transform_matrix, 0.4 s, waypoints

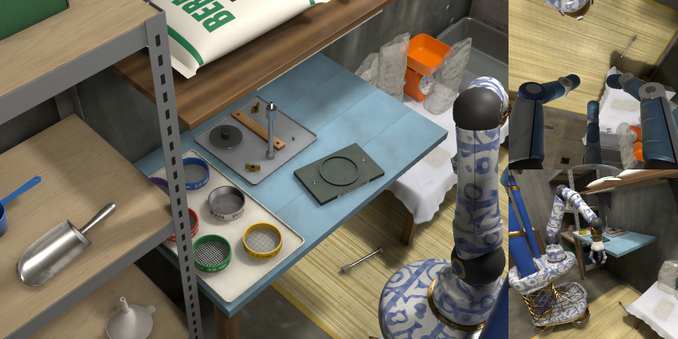R 248 -328 731, -1 -1 -100, 96 -29 0, 40, tips 0 -28 147, 25 14 146, -24 14 147. Base. Camera -154 968 2091, 46 -50 -74, -74 -68 0
matrix: 0.294 0.956 -0.007 0.248 0.956 -0.294 -0.009 -0.328 -0.011 -0.004 -1.000 0.731; gripper: 0.040; thumb: 0.000 -0.028 0.147; index: 0.025 0.014 0.146; middle: -0.024 0.014 0.147
base: 0.000 0.000 0.000

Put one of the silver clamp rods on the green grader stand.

matrix: 0.296 0.955 0.002 0.241 0.955 -0.296 -0.007 -0.330 -0.007 0.004 -1.000 0.732; index: 0.024 0.014 0.146
base: -0.001 -0.084 0.003
